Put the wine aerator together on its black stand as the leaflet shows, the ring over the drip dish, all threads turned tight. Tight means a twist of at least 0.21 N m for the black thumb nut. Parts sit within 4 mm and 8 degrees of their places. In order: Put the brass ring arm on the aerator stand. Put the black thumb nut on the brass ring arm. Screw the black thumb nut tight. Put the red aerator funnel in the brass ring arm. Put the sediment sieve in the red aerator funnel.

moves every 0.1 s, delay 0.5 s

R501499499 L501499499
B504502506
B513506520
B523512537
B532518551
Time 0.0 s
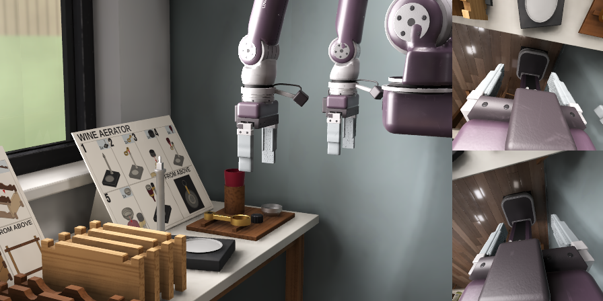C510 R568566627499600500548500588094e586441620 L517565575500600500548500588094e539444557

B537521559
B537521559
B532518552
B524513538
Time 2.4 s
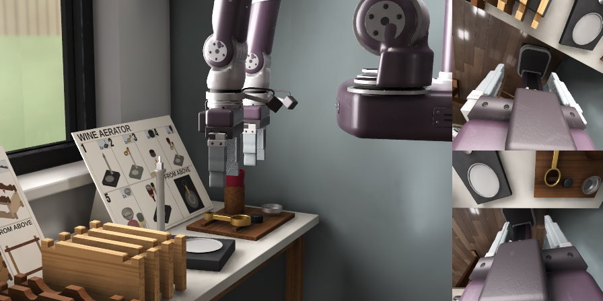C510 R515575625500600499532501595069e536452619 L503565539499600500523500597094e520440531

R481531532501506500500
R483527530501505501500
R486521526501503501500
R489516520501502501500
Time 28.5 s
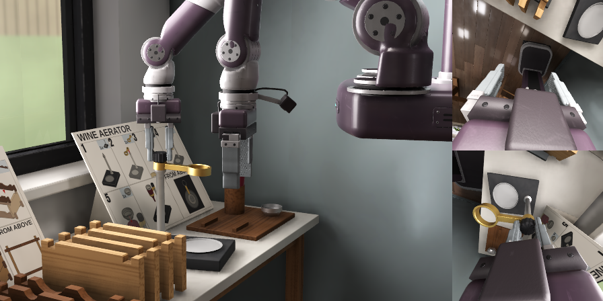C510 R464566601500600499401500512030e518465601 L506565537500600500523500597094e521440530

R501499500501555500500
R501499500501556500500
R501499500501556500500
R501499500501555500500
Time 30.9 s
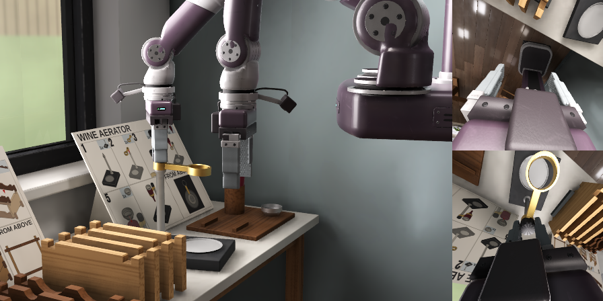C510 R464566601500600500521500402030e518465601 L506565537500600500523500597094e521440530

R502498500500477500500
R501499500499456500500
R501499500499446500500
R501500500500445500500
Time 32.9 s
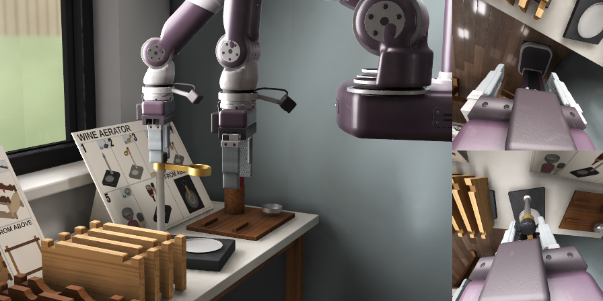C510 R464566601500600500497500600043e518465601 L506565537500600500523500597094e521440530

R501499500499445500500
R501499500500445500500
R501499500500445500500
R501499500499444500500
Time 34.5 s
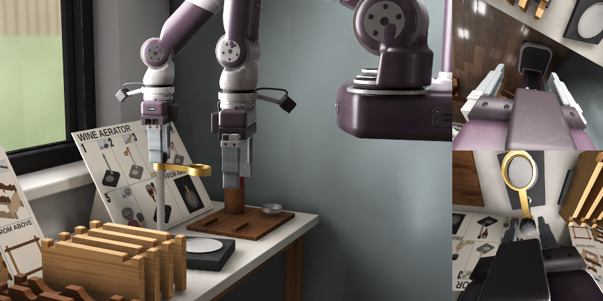C510 R464566601500600500480500402043e518466601 L506565537500600500523500597094e521440530

R501499500500523501500
R501499500500544500500
R501499500500553500500
R501499500500555500500
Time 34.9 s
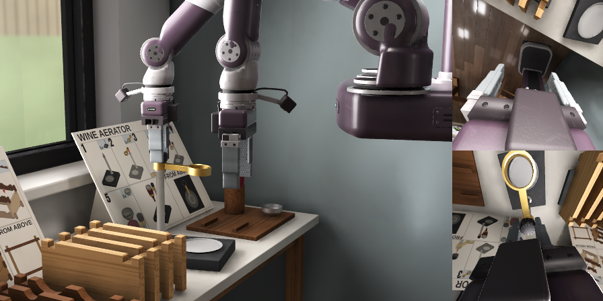C510 R464566601501600500480500402030e518466601 L506565537500600500523500597094e521440530

R501499500501556500500
R501499500501556500500
R501499500501555500500
R501499500501555500500
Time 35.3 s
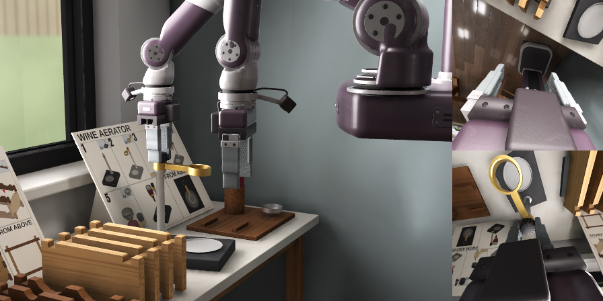C510 R464566601500600500440500420030e518466601 L506565537500600500523500597094e521440530

R501499500501555500500
R501499500501556500500
R501499500501556500500
R501499500501555499500
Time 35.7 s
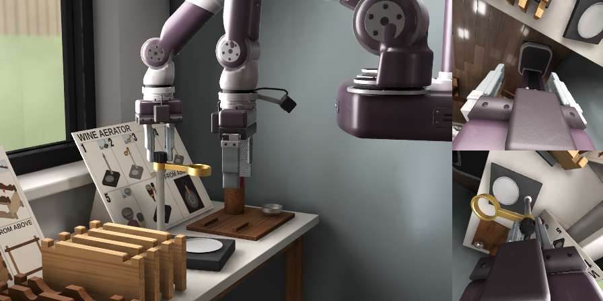C510 R464566601500600499400500492030e518465601 L506565537500600500523500597094e521440530

R501499500501555499500
R501499500501556500500
R501499500501556500500
R501500500501555499500
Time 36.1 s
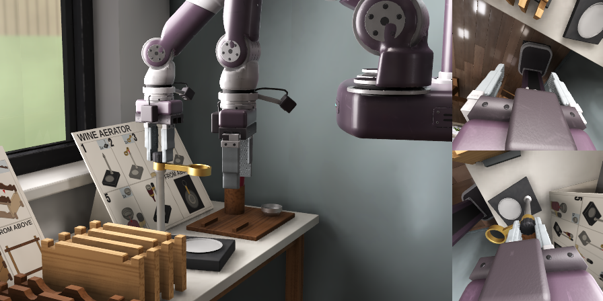C510 R464566601499600499427500568030e518465601 L506565537500600500523500597094e521440530

R501500500501555499500
R501500500501556499500
R501500501501556499500
R501500501501555499500
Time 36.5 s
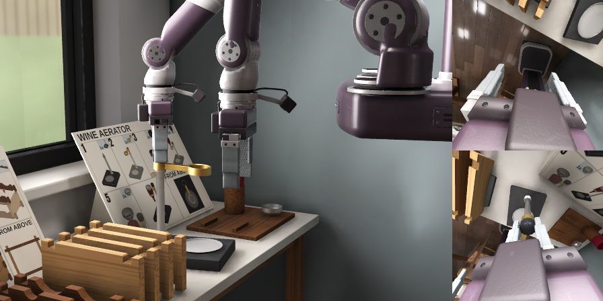C510 R464566601500600499502501600030e518465601 L506565537500600500523500597094e521440530

R501500501501555499500
R501500501501556499500
R501500501501556499500
R501500501501555499500
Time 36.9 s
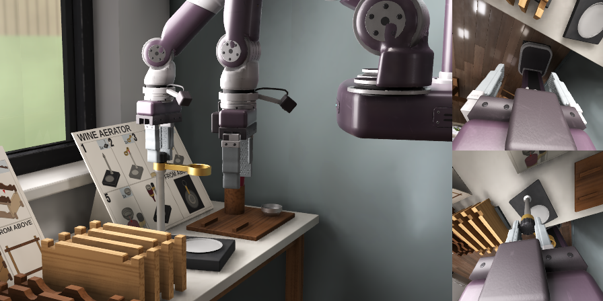C510 R464567601499600499576501565030e518465601 L506565537500600500523500597094e521440530

R501500501501555499500
R501500501500556499500
R501500500500556499500
R502500500500551499500
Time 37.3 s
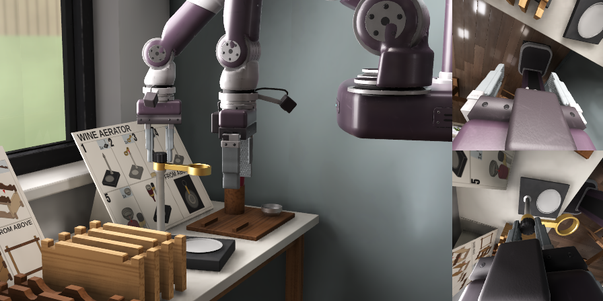C510 R464567601499600500599501487030e518465601 L506565537500600500523500597094e521440530

R502500500500532499500
R502500500500512499500
hold
hold
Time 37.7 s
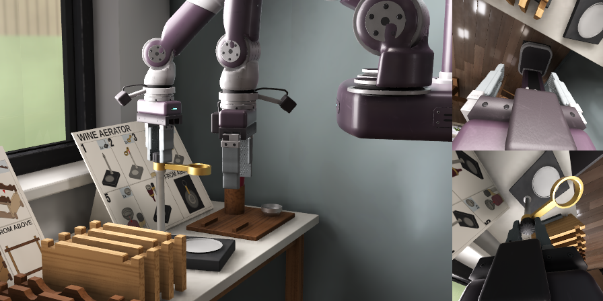C510 R464567601499600500557501418030e518465601 L506565537500600500523500597094e521440530

R502500500500500499512
hold
hold
hold
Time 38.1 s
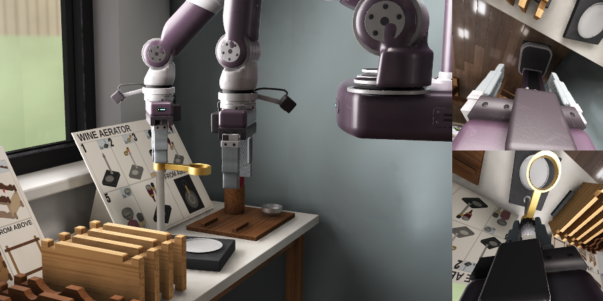C510 R464567601499600500521501402030e518465601 L506565537500600500523500597094e521440530

R501498500499496500500
R501498500499476500500
R501499500500456500500
R501499500500446500500
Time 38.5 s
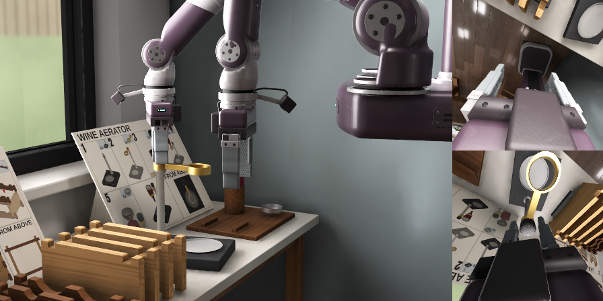C510 R464567601500600500521500402042e518466601 L506565537500600500523500597094e521440530

R501499500499445500500
R501499500499445500500
R501499500500444500500
R501499500500444500500
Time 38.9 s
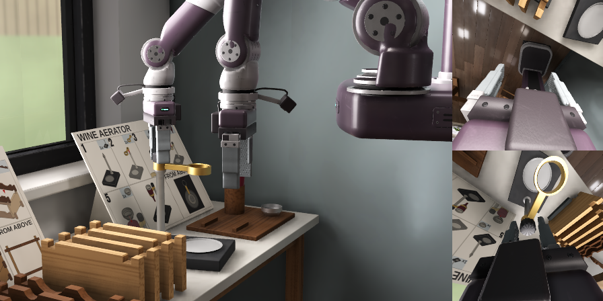C510 R464567601500600500553500415042e518466601 L506565537500600500523500597094e521440530

R501499500499445500500
R501499500499445500500
R501499500500445500500
R501499500500445500500
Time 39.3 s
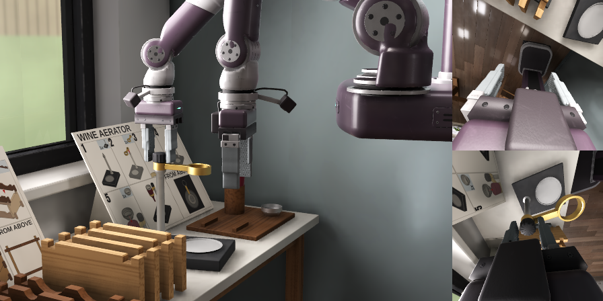C510 R464567601500600500598500483042e518466601 L506565537500600500523500597094e521440530

R501499500499444500500
R501499500499444500500
R501499500500445500500
R501499500500445500500
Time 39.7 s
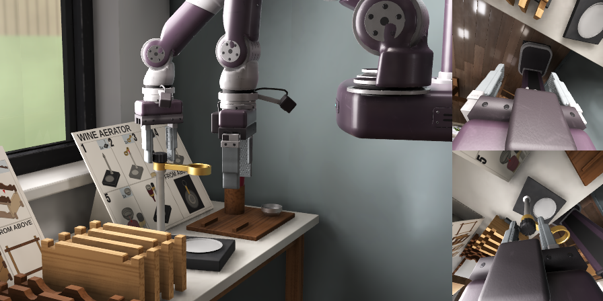C510 R464567601500600500579500561042e518466601 L506565537500600500523500597094e521440530

R501499500500445500500
R501499500500445500500
R502499500500444500500
R501499500499444500500
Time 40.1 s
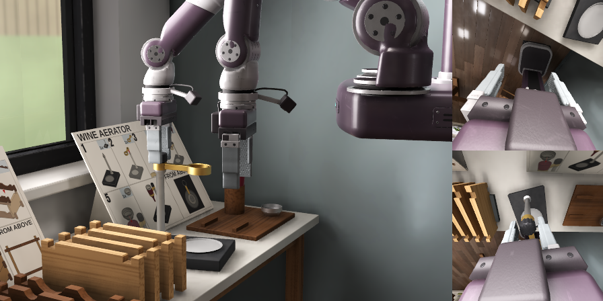C510 R464567601500600500507500600042e518466601 L506565537500600500523500597094e521440530

R501499500499445500500
R501500500500445500500
R501499500500444500500
R501499500500444500500
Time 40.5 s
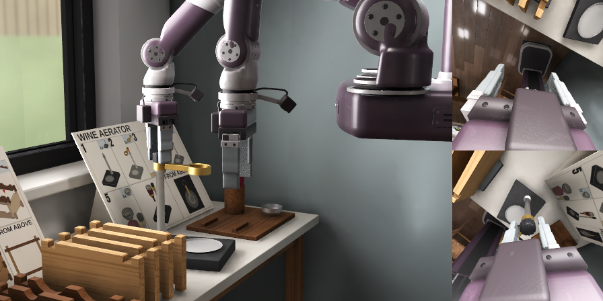C510 R464567601500600500431500572042e518466601 L506565537500600500523500597094e521440530

R501499500499445501500
R502499500499445500500
R501499500500445500500
R501499500500445500500
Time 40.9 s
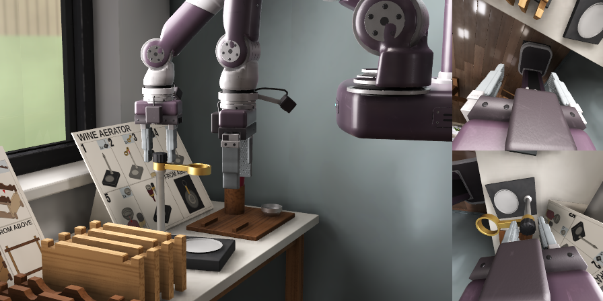C510 R464567601500600500400500496042e518466601 L506565537500600500523500597094e521440530

R501499500499448500500
R501499500499467501500
hold
R501499500500499500500
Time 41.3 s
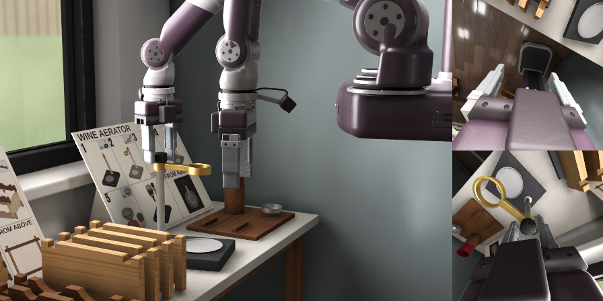C510 R464567601501600500435500424042e518466601 L506565537500600500523500597094e521440530

R501499500500500500460
R501499500500500500460
R501499500500501500469
hold
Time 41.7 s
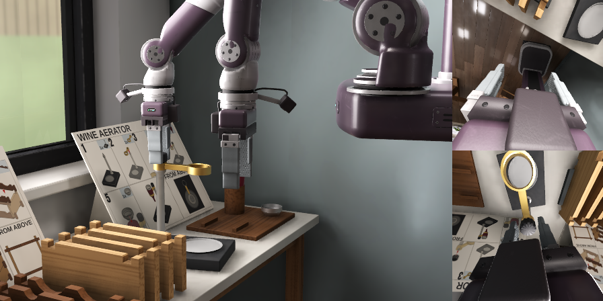C510 R464567601500600500480500402042e518466601 L506565537500600500523500597094e521440530

R501499500500504500500
R501499500500523500500
R501499500501544500500
R501499500501554500500
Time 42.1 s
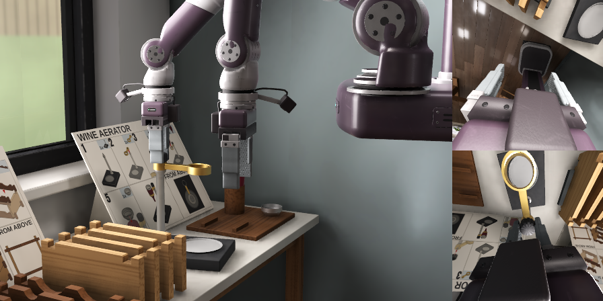C510 R464567601500600500480500402030e518466601 L506565537500600500523500597094e521440530

R501499500501555500500
R501499500501555500500
R501499500501555500500
R501499500501556499500
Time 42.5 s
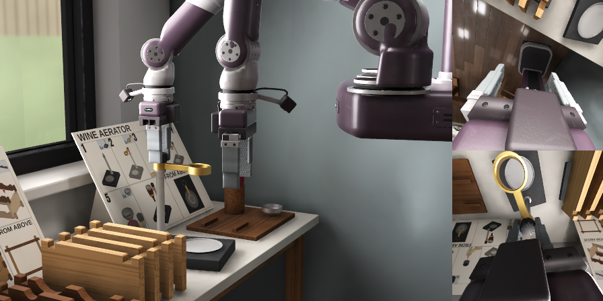C510 R464567601500600500448500415030e518466601 L506565537500600500523500597094e521440530

R501499500501556499500
R501499500501555499500
R501499500501555499500
R501499500501556499500
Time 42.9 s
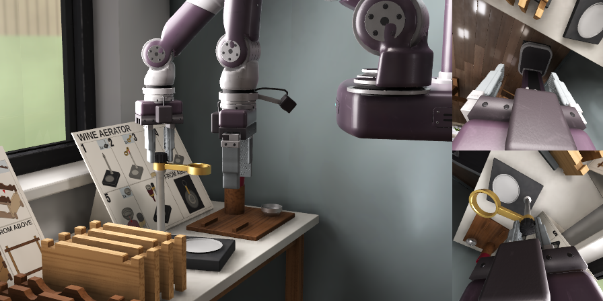C510 R464567601499600499402499481030e518465601 L506565537500600500523500597094e521440530

R501499500500556499500
R501499500500555499500
R501499500500555499500
R501499500500556499500
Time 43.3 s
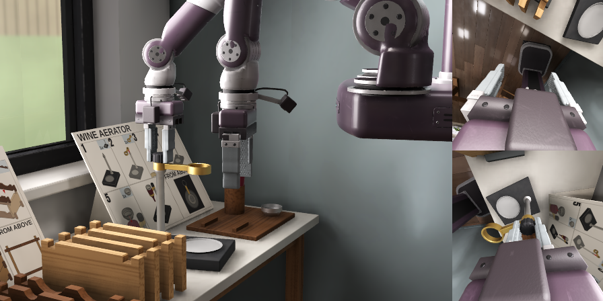C510 R464567601499600500420499560030e518465601 L506565537500600500523500597094e521440530

R501499500500556500500
R501499500500555500500
R501499500500555500500
R501499500501556500500
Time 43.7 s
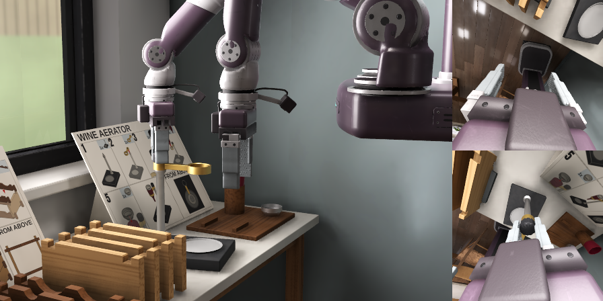C510 R464567601500600500491500600030e518466601 L506565537500600500523500597094e521440530

R501499501501556500500
R501499501501555500500
R501499501501555500500
R501499501501555500500
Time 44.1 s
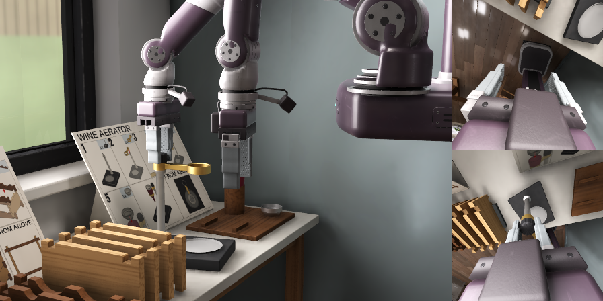C510 R464567601500600500568500573030e518466601 L506565537500600500523500597094e521440530

R501499501501556499500
R501499501501556499500
R501499501501555499500
R501499501501555499500
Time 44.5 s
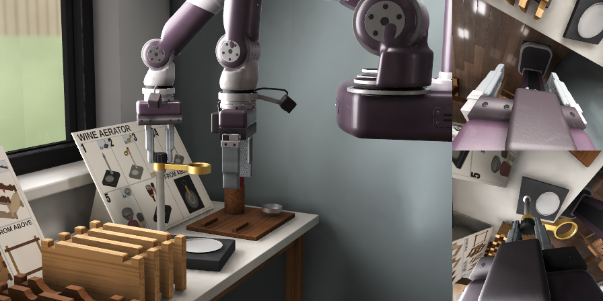C510 R464567601500600499600500498030e518466601 L506565537500600500523500597094e521440530

R501499500501552499500
R502499500500532500500
R502499500500511500500
hold
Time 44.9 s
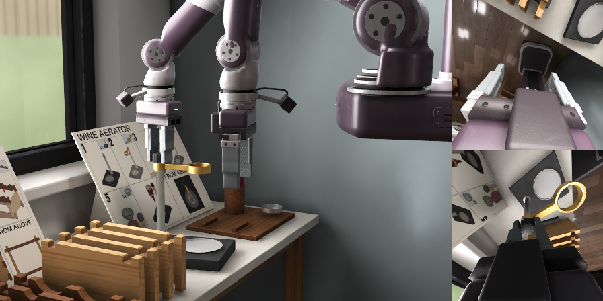C510 R464567601500600500566500425030e518466601 L506565537500600500523500597094e521440530

hold
hold
hold
R501499500500500500513
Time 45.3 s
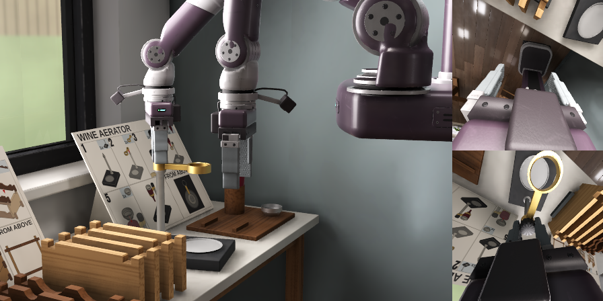C510 R464567601500600500522500402030e518466601 L506565537500600500523500597094e521440530

hold
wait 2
R501499500500488500500
R501499500500466500500
R501499500500450500500
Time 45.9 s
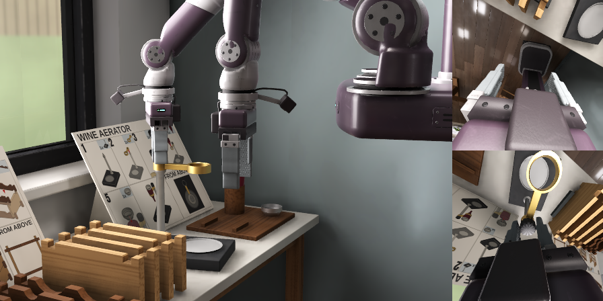C510 R464567601500600500522500402043e518466601 L506565537500600500523500597094e521440530

R501499500499446500500
R501499500499445500500
R501499500500445500500
R502499500500445500500
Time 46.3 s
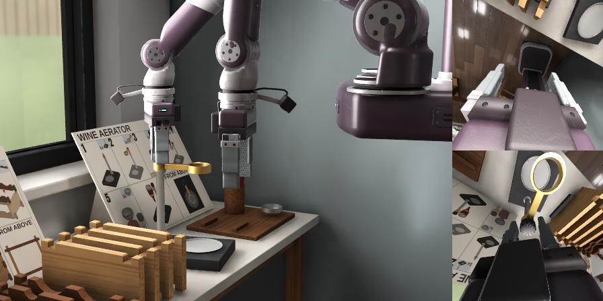C510 R464567601500600500544500410043e518466601 L506565537500600500523500597094e521440530

R502499500499445500500
R501499500499445500500
R501499500500445500500
R501499500500446500500
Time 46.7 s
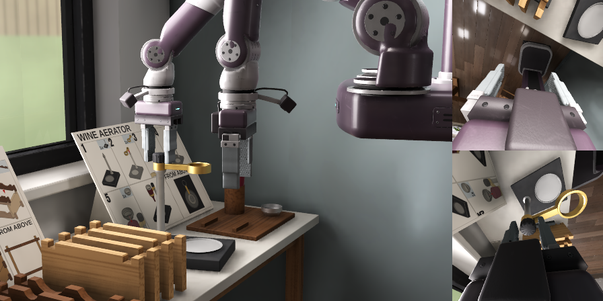C510 R464567601500600500596500471043e518466601 L506565537500600500523500597094e521440530

R501499500500446500500
R501500500500445500500
R501500500499445500500
R501499500499445499500
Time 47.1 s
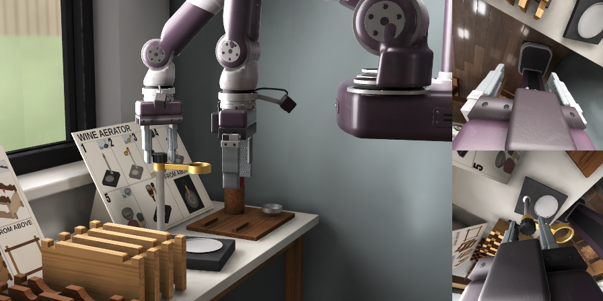C510 R464567601500600500586500551043e518466601 L506565537500600500523500597094e521440530

R501499500500445500500
R501499500500458500500
R501499500500480500500
hold
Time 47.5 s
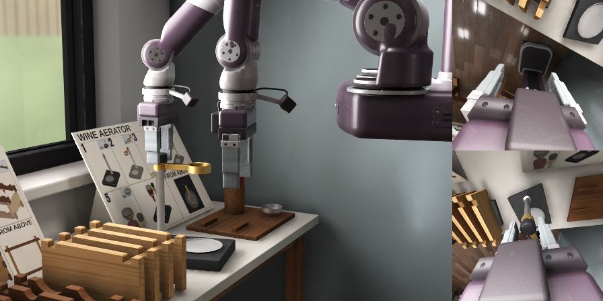C510 R464567601500600500520500598043e518466601 L506565537500600500523500597094e521440530

hold
R502499500500500500460
R502499500500500500460
R501499500500500500469
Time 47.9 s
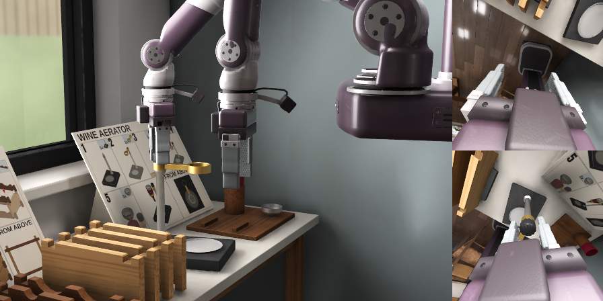C510 R464567601500600500462500592043e518466601 L506565537500600500523500597094e521440530

hold
R501499500500513500500
R501499500500535500500
R501499500501550500500
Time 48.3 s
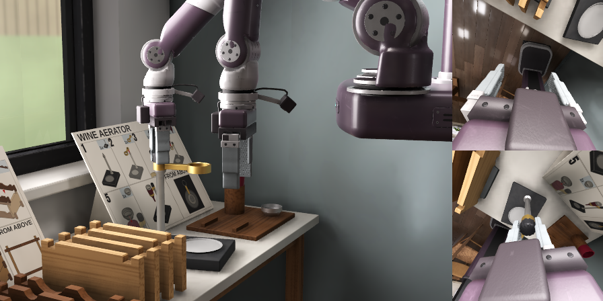C510 R464567601500600500462500592031e518466601 L506565537500600500523500597094e521440530

R501499500501554500500
R501499500501554500500
R501499500501555500500
R501499500501555500500
R501499500501554500500
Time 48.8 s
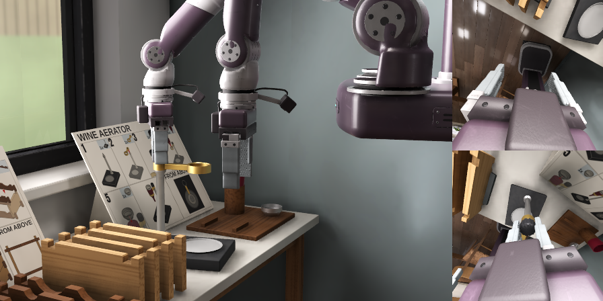C510 R464567601500600500495500600031e518466601 L506565537500600500523500597094e521440530

R501499500501547499500
R501499500501537499500
R501499500501530499500
R501499500501528499500
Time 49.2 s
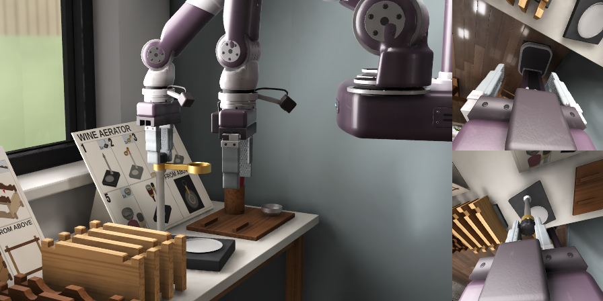C510 R464567601500600499570501571031e518466601 L506565537500600500523500597094e521440530

R501499500501528499500
R501499500501528499500
R501499500500529499500
R501499500500529500500
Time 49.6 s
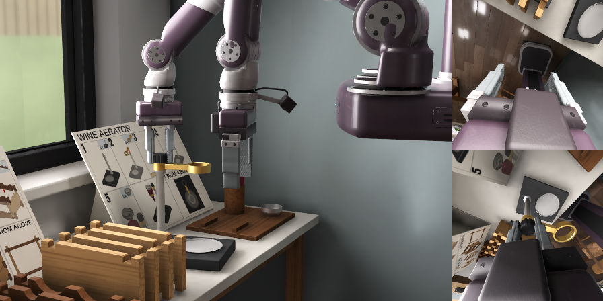C510 R464567601499600499599501515031e518466601 L506565537500600500523500597094e521440530

R501499500500522500500
R501499500500511500500
hold
R501499501500502499500
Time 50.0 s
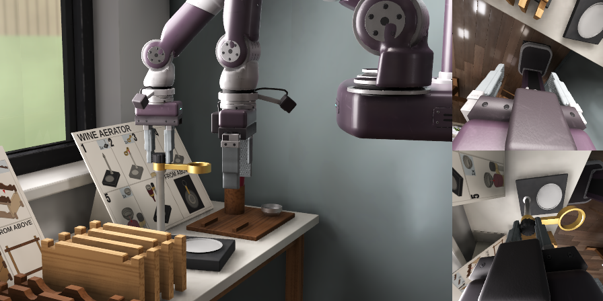C510 R464567601500600500597500475031e518466601 L506565537500600500523500597094e521440530

hold
hold
R501499501501501499518
hold
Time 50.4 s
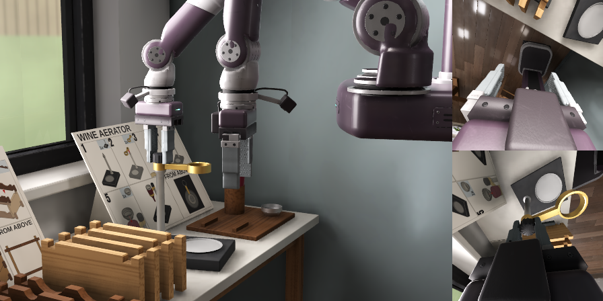C510 R464567601499600500588500452030e518466601 L506565537500600500523500597094e521440530

R502499500500501499500
hold
R502493500
R501483500
R503479503500497500500
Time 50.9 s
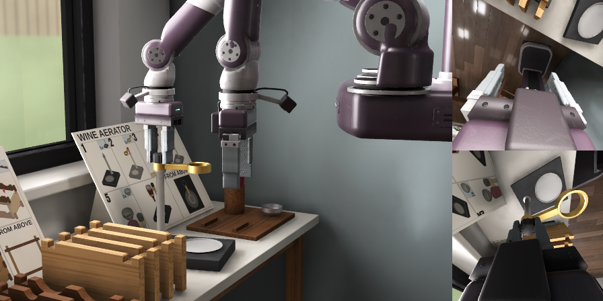C510 R464567601500600500587500451047e518466601 L506565537500600500523500597094e521440530

R506482509500493500500
R511488520500486500505
R517495533500480500500
R522501541500476500504
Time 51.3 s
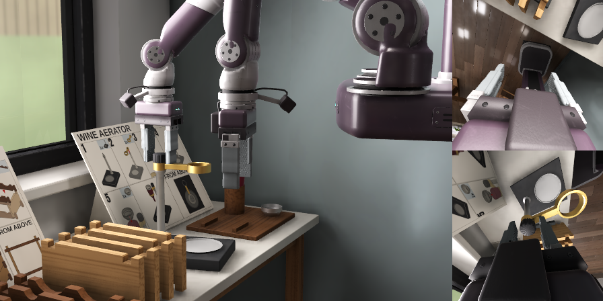C510 R464565601500600500587500451048e518464601 L506565537500600500523500597094e521440530

R523504544500474500500
R524507544500473499504
R524510544500473499500
R524512543500473500504
